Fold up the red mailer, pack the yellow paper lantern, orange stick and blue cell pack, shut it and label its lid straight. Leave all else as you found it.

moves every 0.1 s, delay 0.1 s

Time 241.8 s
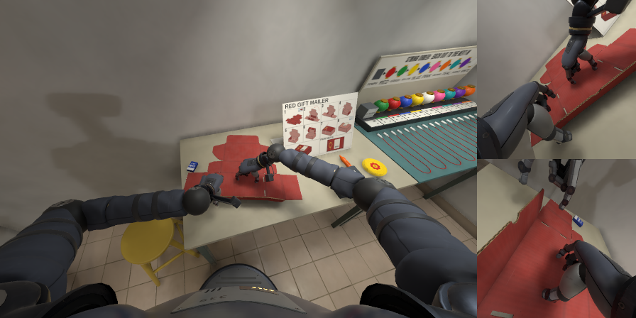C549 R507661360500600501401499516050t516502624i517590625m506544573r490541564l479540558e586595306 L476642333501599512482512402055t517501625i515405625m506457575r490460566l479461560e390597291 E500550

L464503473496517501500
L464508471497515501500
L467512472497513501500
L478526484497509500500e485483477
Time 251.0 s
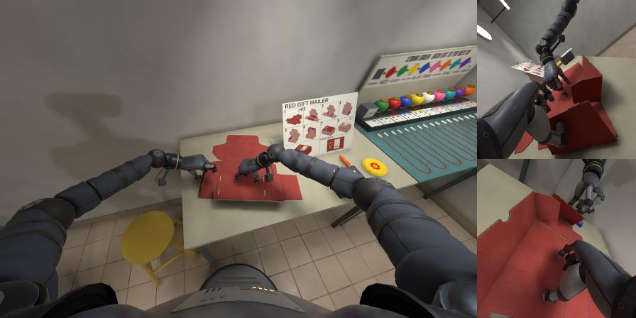C549 R507661360499600501401499517051t515500624i516588625m506544573r490541564l479540558e586595306 L464648358544590507411544488031t516486607i516422608m506457574r490460566l478461560e386592290 E500550

R509522499 L476484504497495515500
L482483520497495515500t500499499
L497491537496496514500e513478528
L508502548497496511500t500499499e529488538
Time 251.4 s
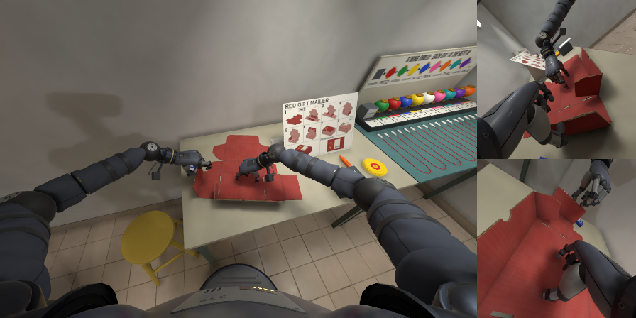C549 R508661360500600501401500517050t515502624i516590625m506544573r490541564l479540558e587595306 L457643361528596506406529482031t517486607i516422608m506457574r490460566l478461560e382583293 E500550

L513513550498497508500t500499500
R507522499 L512524540498498505500
L508532529499499503500
L505539519500499502500
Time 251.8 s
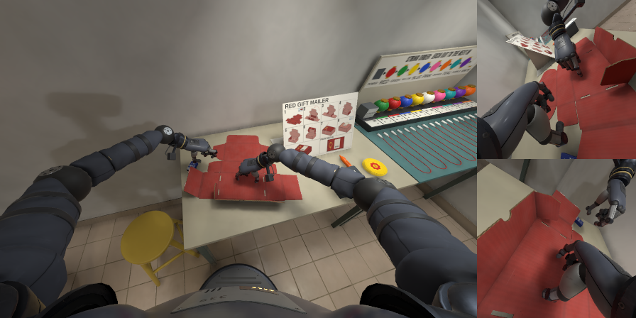C549 R507661360500600501401500516050t516502624i516590625m506544573r490541564l479540558e586595305 L460645377516599504404516477030t516484607i516422608m506457574r490460566l478461560e397582307 E500550

L504542512
L503536508
L503527505
R506522499 L502515504
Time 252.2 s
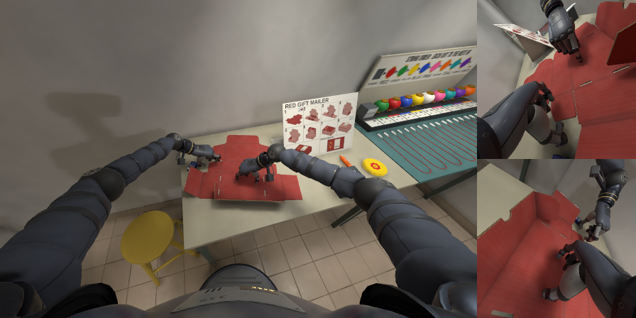C549 R508661360500600501401500517049t516503624i516590625m506544573r490541564l479540558e586595305 L462662384514599504404514476029t516484607i516422608m506457574r490460566l478461560e411590310 E500550

L501507503
hold
hold
R504522499 L505504503
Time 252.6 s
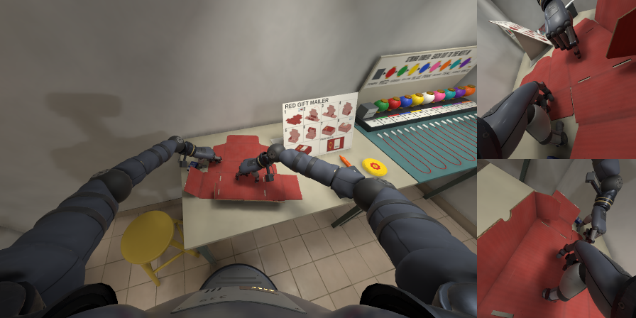C549 R508661360500600501401500517050t515503624i516590625m506544573r490541564l479540558e586595306 L462665384513599504404514476029t516484607i516422608m506457574r490460566l478461560e414592311 E500550

R503522499 L509504503t499501500
R503522500 L510504503
L507504503
L506504502
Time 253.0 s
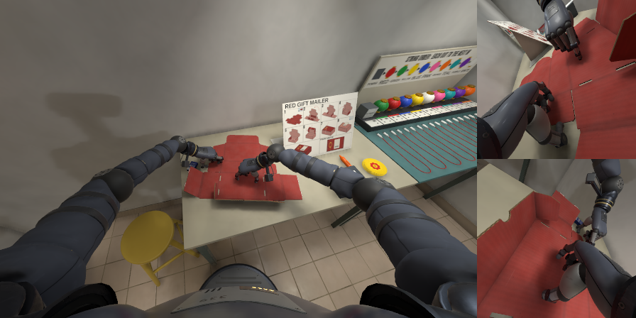C549 R507661360499600501401499517051t515500624i516588625m506544573r490541564l479540558e586595306 L464665385513599504404514476031t515485607i516422608m506457574r490460566l478461560e414592311 E500550

hold
R505522499 Lt501498499
R506522499 L505504503
Lt501497499
Lt501497499
L505499501501500494500t501497499
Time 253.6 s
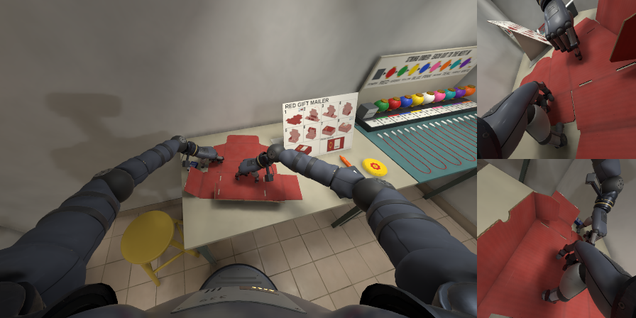C549 R507661360499600501401499517051t515500624i516587625m506544573r490541564l479540558e586595306 L465665384513599504404513476031t515486607i516422608m506457574r490460566l478461560e415592311 E500550

L505492501502500488500e490504494
L506487501502500487500t502496498
L508484501502500488500t503496498
L512483501502501490500
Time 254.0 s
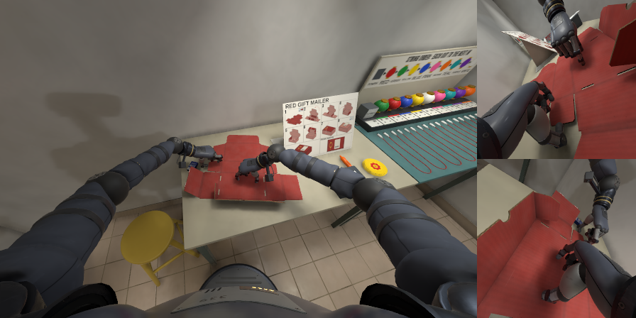C549 R507661360499600501401499517051t515500624i516587625m506544573r490541564l479540558e586595305 L465661384525597507406526476031t514485608i516422608m506457574r490460566l478461560e411593309 E500550

L516485501501501494500
L521487501499500498500
L526491502498500502500t503498499
L531499503497502507500
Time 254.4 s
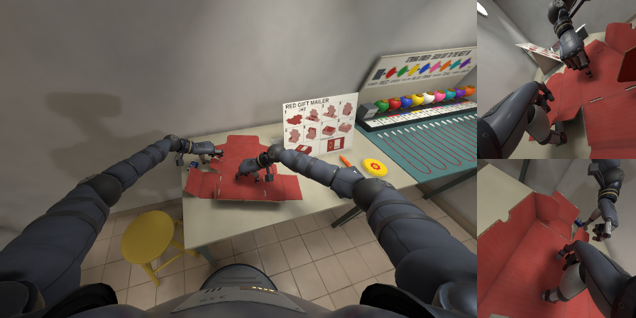C549 R507661360499600501401499517051t515500624i516587625m506544573r490541564l479540558e586595306 L469653384533594509409534477028t515483606i516422608m506457574r490460566l478461560e408592308 E500550

L534507504496504511500
L535512504497505512500t501502501
L534513505497505511500t500503501e531489516
R505522499 L529508505498504509500t500503501
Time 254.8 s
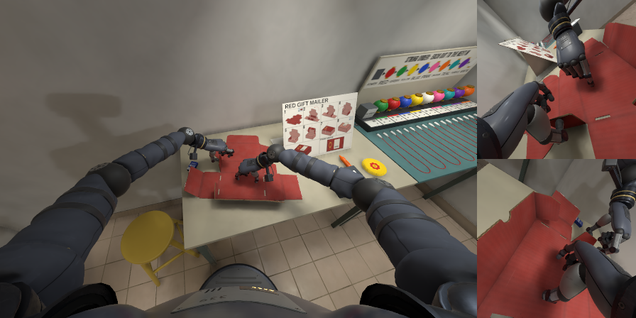C549 R507661360499600501401499517051t515500624i516588625m506544573r490541564l479540558e586595306 L481652384519598504404519481027t518481606i516422608m506457574r490460566l478461560e415587314 E500550

L526510503499504507500t499502501
L524516502t499502500
L520520503t499501500
L514522503
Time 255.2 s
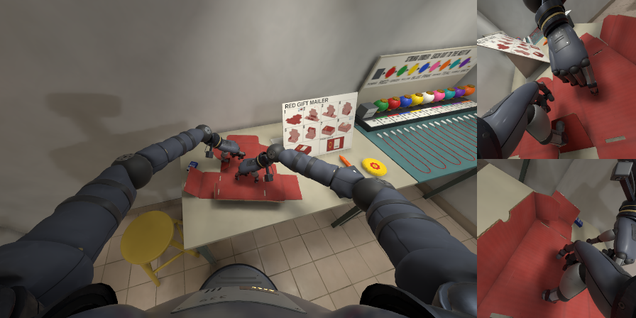C549 R507661360499600501401499517051t515500624i516588625m506544573r490541564l479540558e586595306 L492656384509600502401509486030t517484607i516422608m506457574r490460566l478461560e429585318 E500550

L510521503t499500500
L506514503
Lt499500500
hold
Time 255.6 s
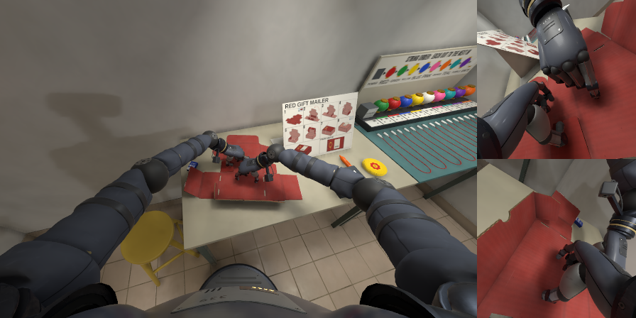C549 R507661360499600501401499517051t515500624i516588625m506544573r490541564l479540558e586595306 L497663384509600502401509486030t516485607i516422608m506457574r490460566l478461560e438589318 E500550

hold
L486488504t498503503i499497504
L472473504499499500500t498504505i499496506
L463469503499498501500t499510513i500489516e450480500
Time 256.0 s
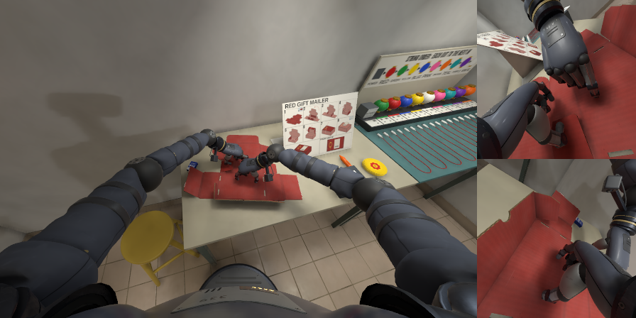C549 R506661360499600501401499517051t515500624i516588625m506544573r490541564l479540558e585595306 L493658384509600502401509486033t515486609i515420610m506457574r490460566l478461560e434588318 E500550

R504520499 L465472499499499501500t500512515i500489514
R502511500499500499500t500501500i499505500m500500501r500500501 L474475496499501502500t499508511
R501498500500500500500t499500500i499507500l500499501 L484478493499502503500t501504504i500498502
R505477498t500498500m500500502 L494482488499502503500
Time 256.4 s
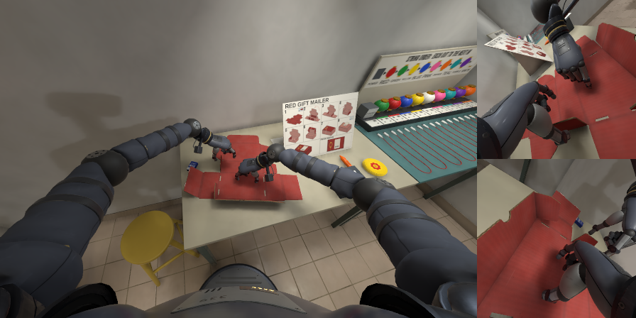C549 R507661359499600501401499516051t515501624i515589625m506544573r490541565l479540558e586595305 L480645381506600502401506485051t514498624i515408625m506457574r490460566l478461560e415580316 E500550

R509456496i500504500m500500501r500500501 L501486480499502502500t502501500
R512448494e523475501 L506489476499502502500t500501500
R513453492500502500500e522476499 L507492477e489490498
R517469487500507500500 L509494478499501502500
